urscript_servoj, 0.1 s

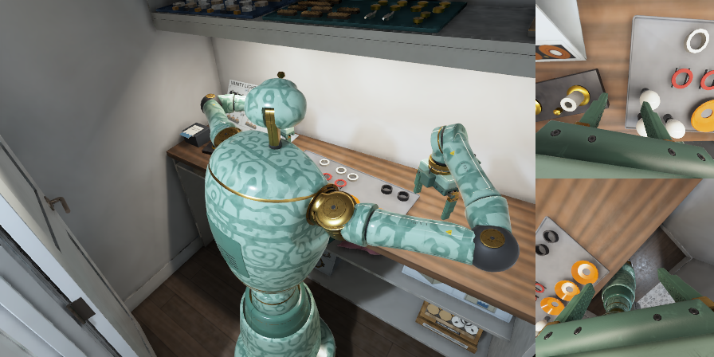R joints 126 74 -96 124 -119 129 -153, 370 -335 1087, -2 0 -100, -39 -92 1, 110. L joints 114 76 -110 119 122 -101 71, 408 366 952, -1 0 -100, -4 -100 0, 58. Torso joints 298. Base. Camera -375 -602 1772, 44 64 -63, 77 -63 -10
servoj([2.2033, 1.2986, -1.6839, 2.1626, -2.0688, 2.2601, -2.6618]) # right
rq_move(0) # right
servoj([1.9832, 1.3217, -1.9205, 2.0715, 2.1283, -1.7573, 1.2397]) # left
rq_move(120) # left
set_torso([0.298])
set_base([0.000, 0.000, 0.0000])

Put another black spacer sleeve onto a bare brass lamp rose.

servoj([2.1956, 1.2995, -1.6858, 2.1620, -2.0680, 2.2510, -2.6588]) # right
servoj([1.9372, 1.1449, -1.8898, 2.0348, 2.1265, -1.7136, 1.2666]) # left
set_torso([0.300])
